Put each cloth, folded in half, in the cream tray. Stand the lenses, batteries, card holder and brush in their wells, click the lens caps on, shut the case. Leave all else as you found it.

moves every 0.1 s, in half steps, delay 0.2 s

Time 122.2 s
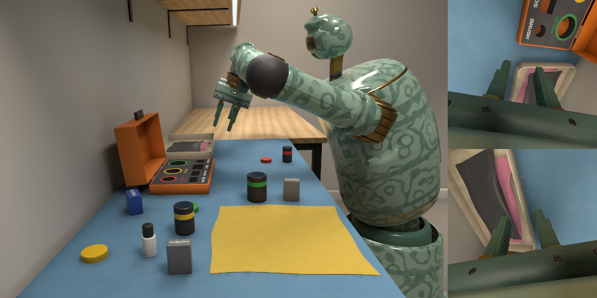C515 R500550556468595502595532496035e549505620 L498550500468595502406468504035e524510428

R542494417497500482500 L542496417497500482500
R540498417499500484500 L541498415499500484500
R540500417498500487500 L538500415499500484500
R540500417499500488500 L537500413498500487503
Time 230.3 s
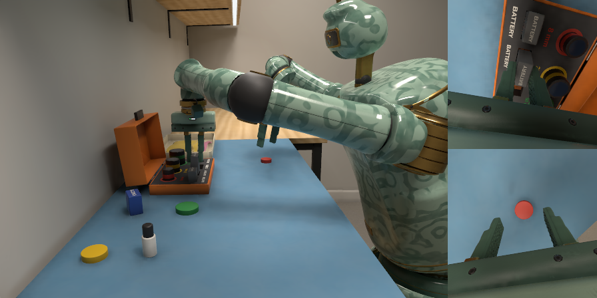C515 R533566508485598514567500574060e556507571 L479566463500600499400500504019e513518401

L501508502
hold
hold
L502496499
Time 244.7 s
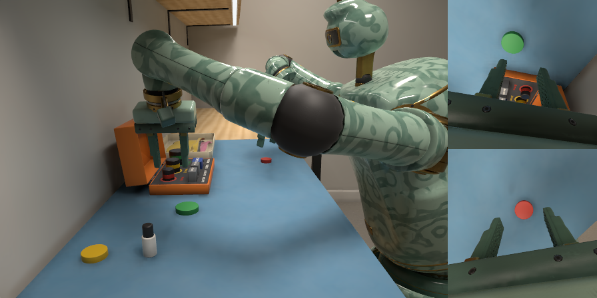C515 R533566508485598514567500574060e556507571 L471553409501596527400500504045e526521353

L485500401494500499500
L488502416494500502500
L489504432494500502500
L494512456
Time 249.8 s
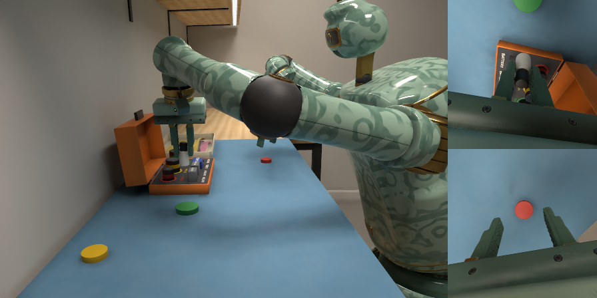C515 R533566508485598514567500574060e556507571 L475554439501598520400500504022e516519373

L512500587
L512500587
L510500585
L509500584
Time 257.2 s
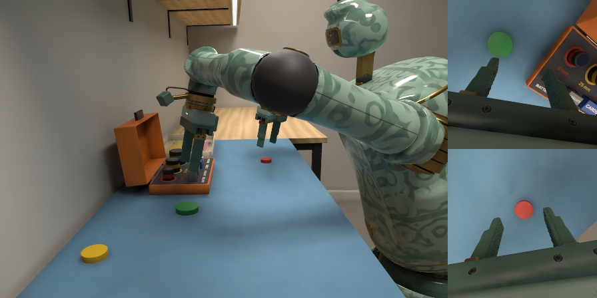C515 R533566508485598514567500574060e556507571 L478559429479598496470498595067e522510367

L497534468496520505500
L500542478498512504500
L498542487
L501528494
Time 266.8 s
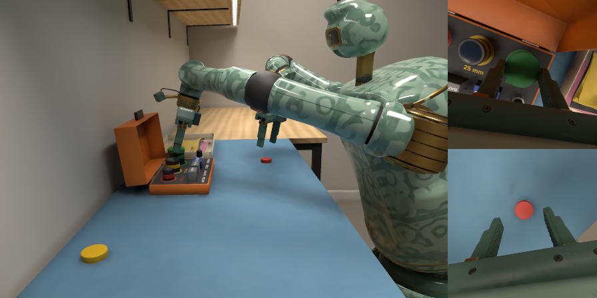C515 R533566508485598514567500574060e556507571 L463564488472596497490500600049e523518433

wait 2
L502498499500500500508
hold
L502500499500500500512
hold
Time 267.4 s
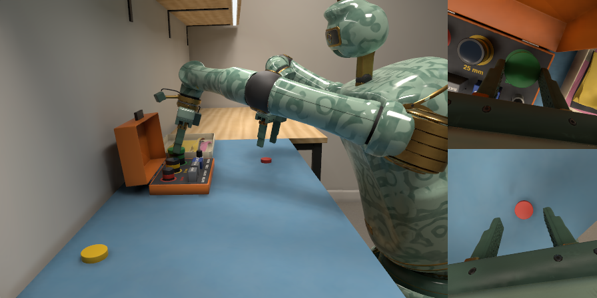C515 R533566508485598514567500574060e556507571 L463565488472596497490500600049e523518433

hold
hold
L506474498
L509450496
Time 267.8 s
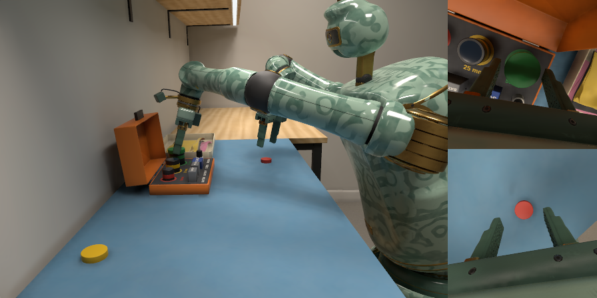C515 R533566508485598514567500574060e556507571 L463565488472596497490500600061e523519433

L515446490500498500500
L516460481500496500500
L515476463500496500500e482476442
L516488443500496500500e472480417
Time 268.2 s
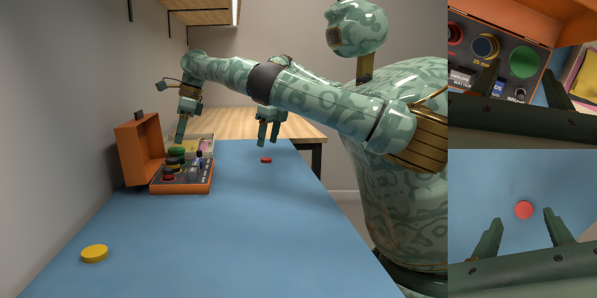C515 R533566508485598514567500574060e556507571 L465556487472596497490500599061e524514432

L517494423501494502500
L517494408500494500500
L513494396500494500500
L509496389500494500500
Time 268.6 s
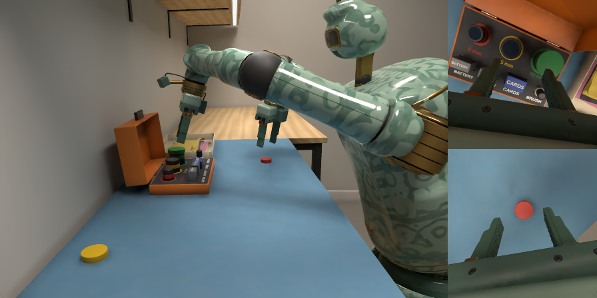C515 R533566508485598514567500574060e556507571 L468554474471596496486499599061e519509416

L506500386499494498500
L503498386499494498500
L499498393
L495498401499496498497
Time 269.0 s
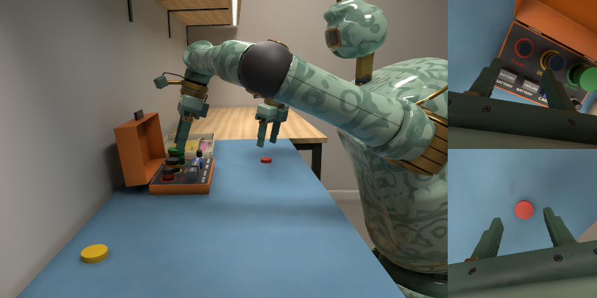C515 R533566508485598514567500574060e556507571 L470553450471596495482499598061e518506392

L490500405497494499497
L484502407e516512435
L479502407499496498500
L474504406
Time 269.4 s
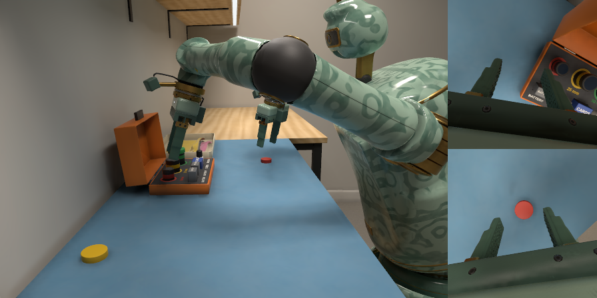C515 R533566508485598514567500574060e556507571 L468553429471595494479500598058e521506373

L469506407500496500500
L466508409
L465508410
L464510413500496500500
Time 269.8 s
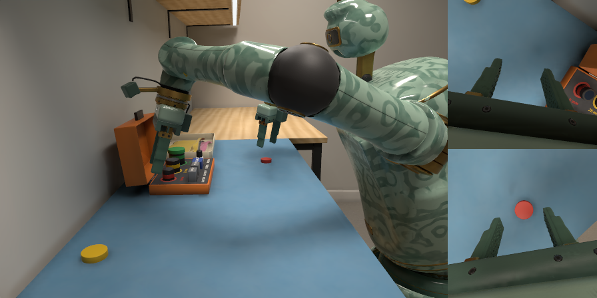C515 R533566508485598514567500574060e556507571 L462554409471596494477499597058e525509361

L463512419
L463514426498496501500
L463516433
L463520440498498501500
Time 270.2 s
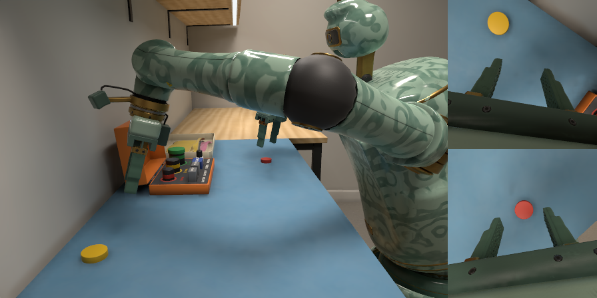C515 R533566508485598514567500574060e556507571 L454557391472596493475499597058e528513354

L464534447
L465548456500498500500
L471548469
L480540482
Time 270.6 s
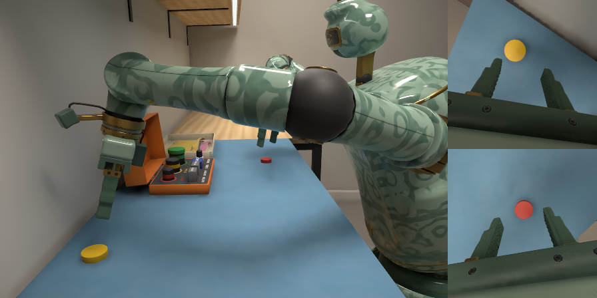C515 R533566508485598514567500574060e556507571 L446564378472596492473500596058e527517353

L491520494
L499506498
hold
hold
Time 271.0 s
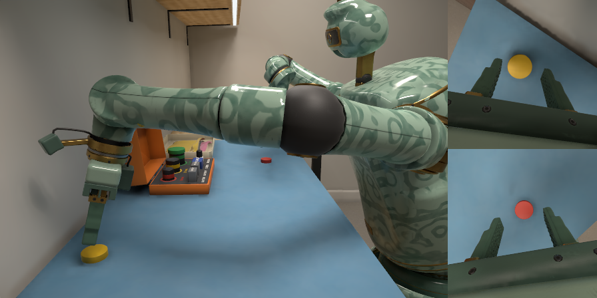C515 R533566508485598514567500574060e556507571 L442571374472596492473500596058e525521353

L503510501500500500497
L503522501500500500496
L502530499
L503532498
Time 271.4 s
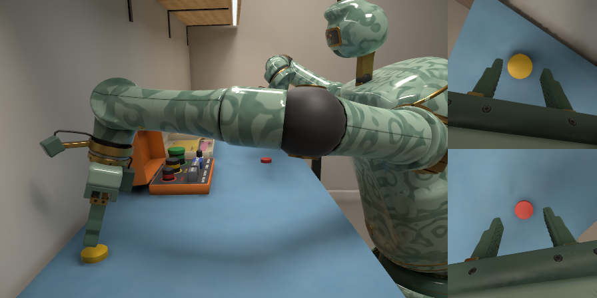C515 R533566508485598514567500574060e556507571 L443573375472596492473500596054e525522353

L502526499
L503518501
L501508502
L500502500
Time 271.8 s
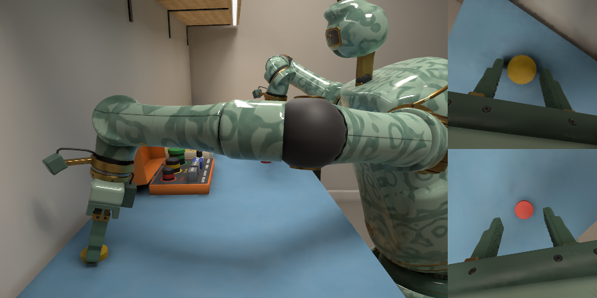C515 R533566508485598514567500574060e556507571 L443579374472596492473500596054e525525352

hold
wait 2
L503498501500500500471
hold
hold
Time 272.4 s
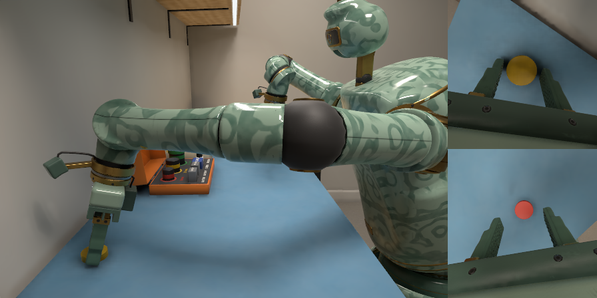C515 R533566508485598514567500574060e556507571 L443580374472596492473500596054e525526352

hold
hold
hold
L503474501
L507448503
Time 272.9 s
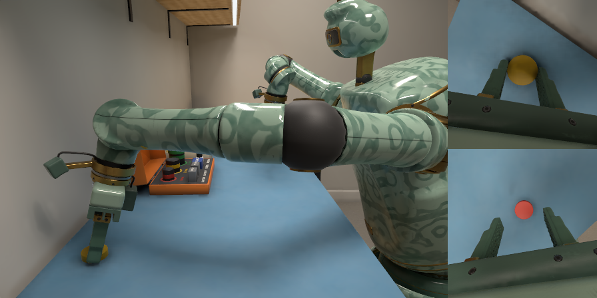C515 R533566508485598514567500574060e556507571 L443580374472596492473500596042e525526352

L513428508
L516426513
L522442524500504500500
L528460537500506500500
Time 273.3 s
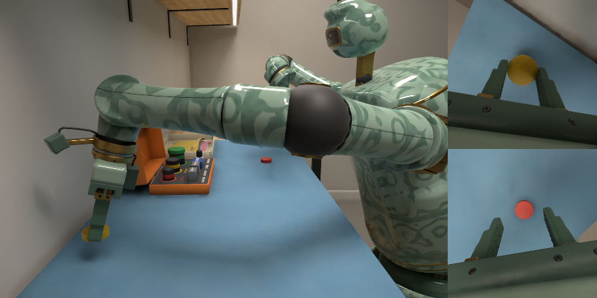C515 R533566508485598514567500574060e556507571 L445569376472596492473500596042e526521352

L535470551500506500500
L543474565500506500500
L547476579500506500500
L550480590500506500500
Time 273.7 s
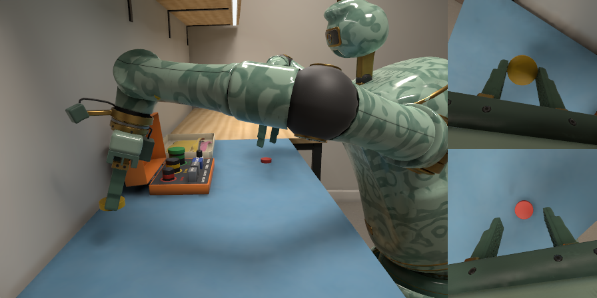C515 R533566508485598514567500574060e556507571 L451560385471595493477500597042e528516352

L548482598499506498500
L548486601501508497500
L543488601502508499500
L536490601501506502500
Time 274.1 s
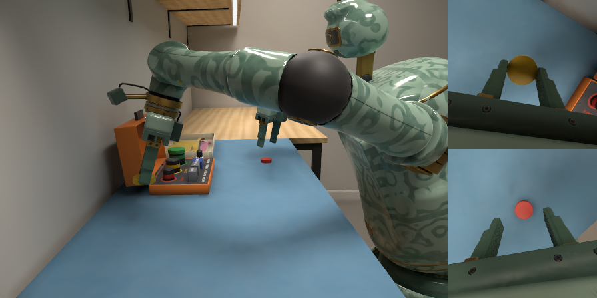C515 R533566508485598514567500574060e556507571 L461556404471595494481501598042e527511356

L527494598500506500500
L519498594502508499500
L509500591502508499500
L501500592501508502500
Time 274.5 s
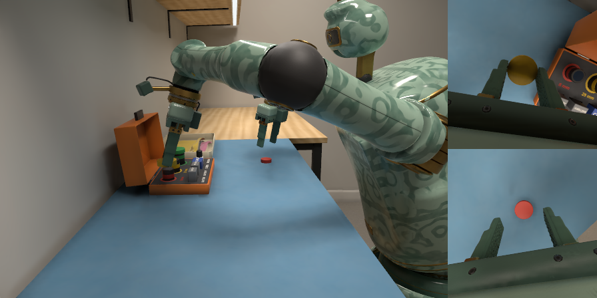C515 R533566508485598514567500574060e556507571 L468555426471596495486501599042e523508367

L494500594501508502500
L492502593501508502500
L489502593501508502500
L485504591501508502500
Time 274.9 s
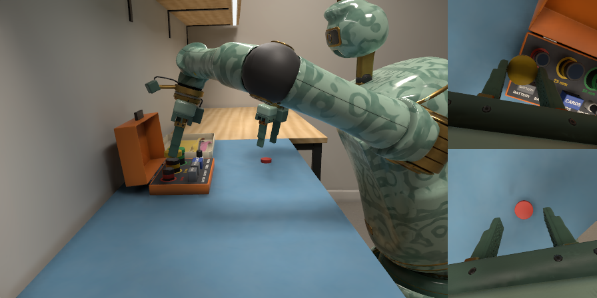C515 R533566508485598514567500574060e556507571 L467555446471596497492500600042e518507382

L483514587501506502500
L481524579501504502500
L486532551
L493532517e490530514
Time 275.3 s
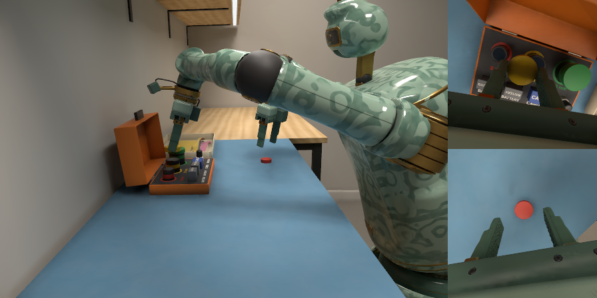C515 R533566508485598514567500574060e556507571 L464557465471596499496500600042e517509402

L499522498e491520497
hold
hold
hold
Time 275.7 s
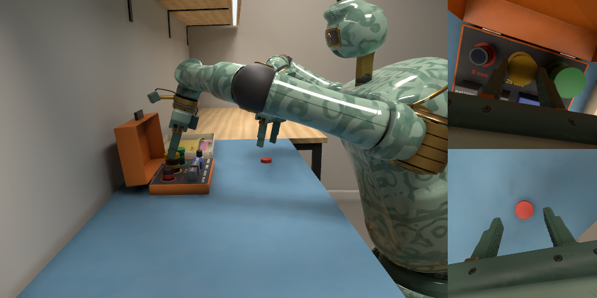C515 R533566508485598514567500574060e556507571 L462563469471596499497500600042e515514408

L500502500
L500504500
L500504500
L502504499
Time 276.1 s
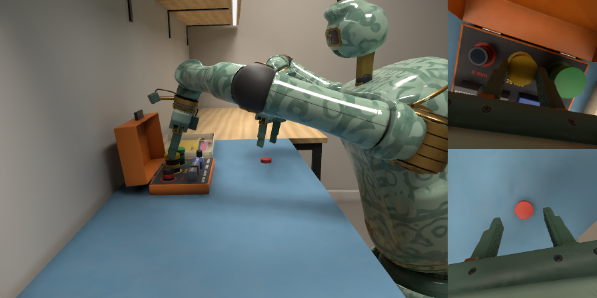C515 R533566508485598514567500574060e556507571 L462564469471596499497500600042e515514408

L502506499
L500506500
L500504500
L502504499
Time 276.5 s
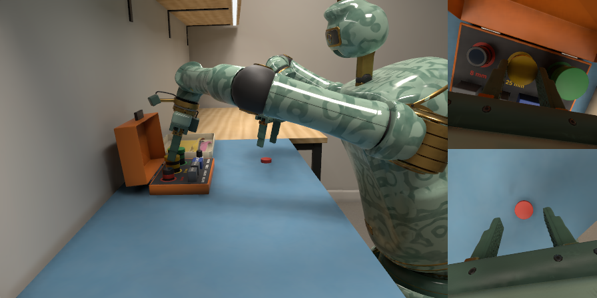C515 R533566508485598514567500574060e556507571 L462565469471596499497500600042e515515408

L502506499
L500508500
L500510500
L500514500
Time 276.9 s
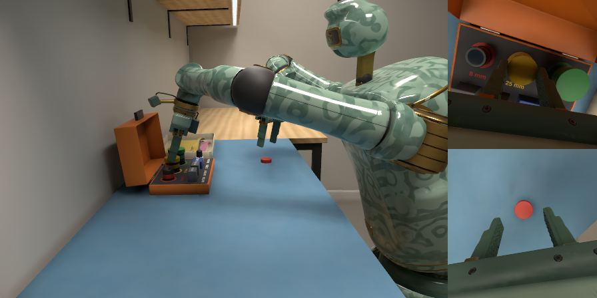C515 R533566508485598514567500574060e556507571 L462566469470595500497500600042e515516407

L500516500
hold
L500516500
hold
hold
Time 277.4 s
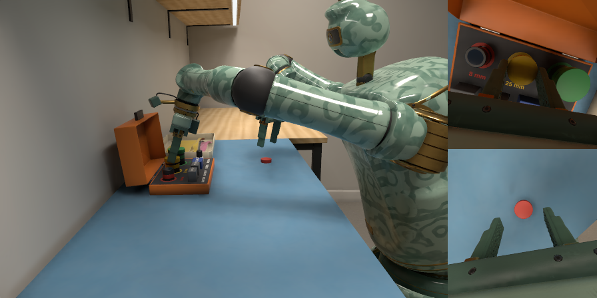C515 R533566508484598514567500574060e556507571 L462566469469595499497500600042e515516408

L500510500
L502506499
L502502499
L502498499
L502496499
L502492499
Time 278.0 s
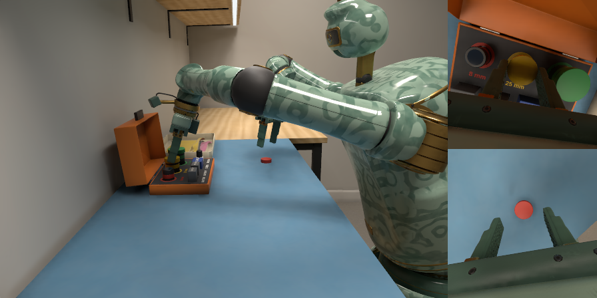C515 R533566508485598514567500574060e556507571 L462566469470595499497500600042e515516407

L502490499
hold
hold
hold
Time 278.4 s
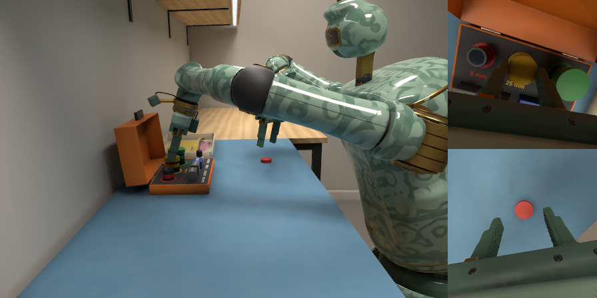C515 R533566508485598514567500574060e556507571 L462565469471596499497500600042e515515408

L502500499
L503502501
L502504499
L502504499
hold
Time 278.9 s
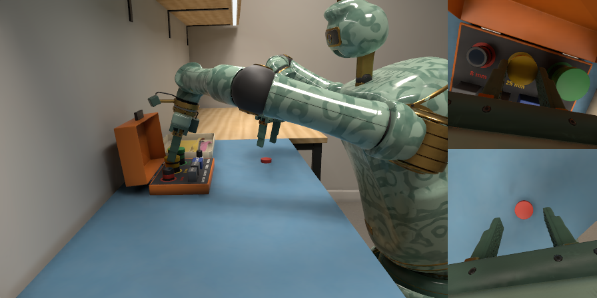C515 R533566508485598514567500574060e556507571 L462566469471596499497500600042e515515407

hold
L501500502500500500508
hold
L502500499500500500511
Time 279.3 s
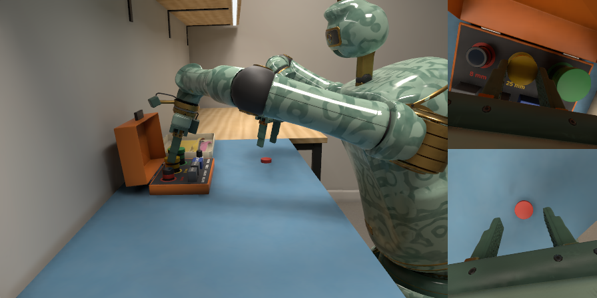C515 R533566508485598514567500574060e556507571 L462566469470595499497500600042e515516407

L502500499
hold
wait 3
L504474499
L508448497
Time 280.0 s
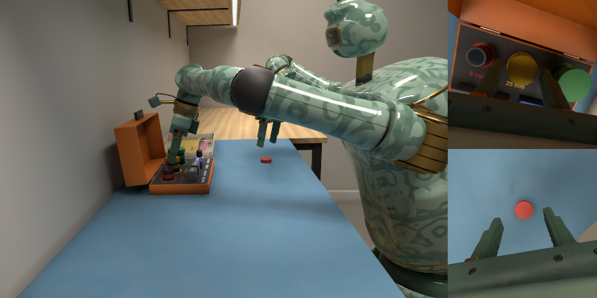C515 R533566508485598514567500574060e556507571 L462566469470596499497500600053e515516407

L516442491
L523454484
L529470465500502500500
L536480446
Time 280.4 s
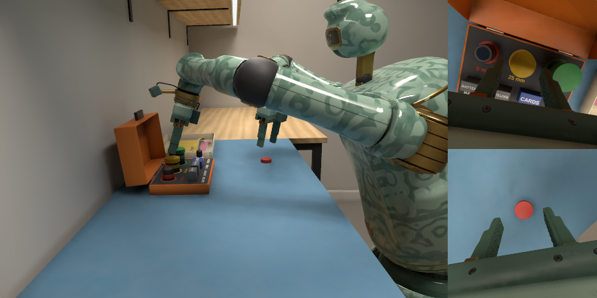C515 R533566508485598514567500574060e556507571 L464558469470595500497499600053e516511407

L544488426500502500500
L549492413498502501500
L553494405
L554494402499502498500e525500392
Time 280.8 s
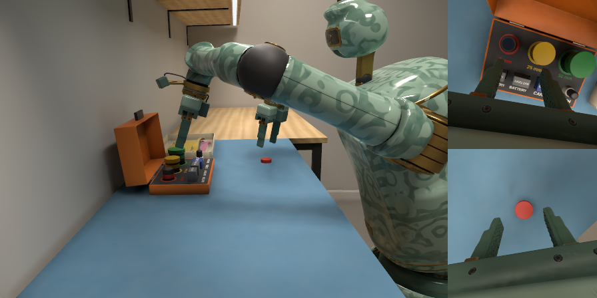C515 R533566508485598514567500574060e556507571 L471553458469595500498499600053e518506393

L554494406e529504402
L554494414499502498500
L555492421
L556492422499502498500
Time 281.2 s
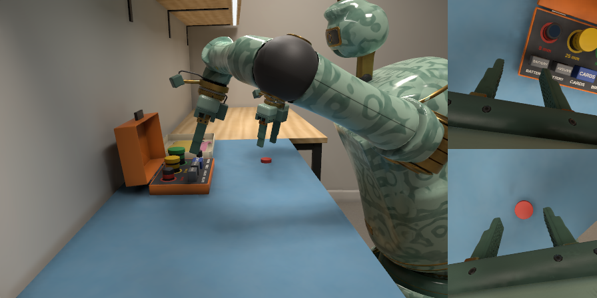C515 R533566508485598514567500574060e556507571 L482552438469595501500499600053e523506370

L558494426499502498500
L558494429499502498500
L559492430499502498500
L558494433499502498500
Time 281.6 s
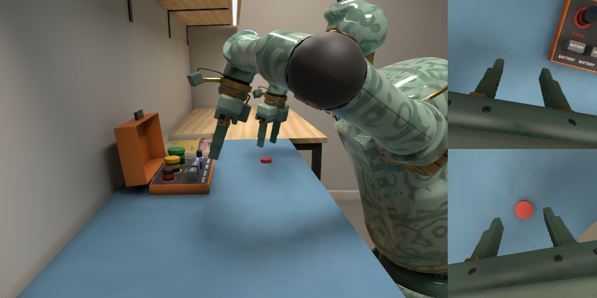C515 R533566508485598514567500574060e556507571 L494550421468595501502499600053e532507353

L547496445499502498500
L533496463
L519498482e511512485
hold
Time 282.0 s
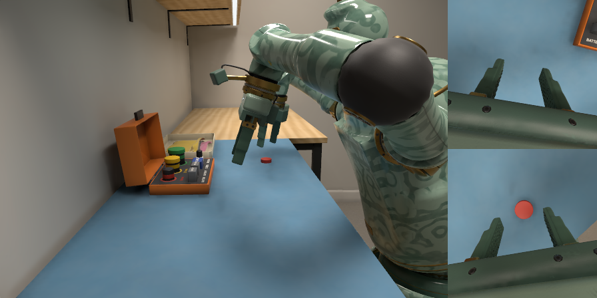C515 R533566508485598514567500574060e556507571 L506549408468595502504499600053e543510339

L502500499
hold
R503500501500500500497
R501512502
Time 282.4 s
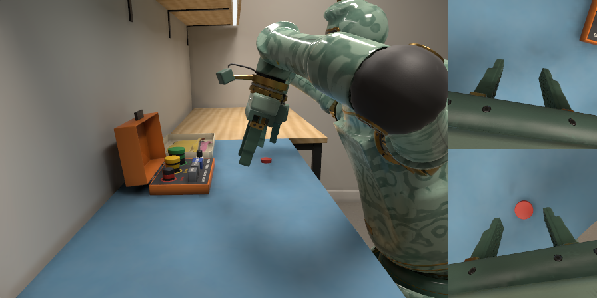C515 R533566508485598514567500574060e556507571 L508549405469595501504500600053e545511337

R500526500500500500494
R500536500501500502500
R501540502501500502497
R501536502501500502500
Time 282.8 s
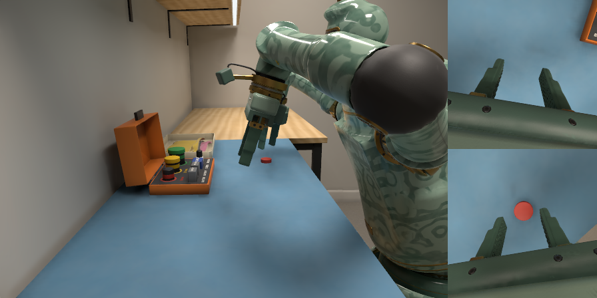C515 R533569508485598514567500574051e555508571 L508549405469595501504500600053e545511337

R503528501
R502520499
R500514500
R500508500
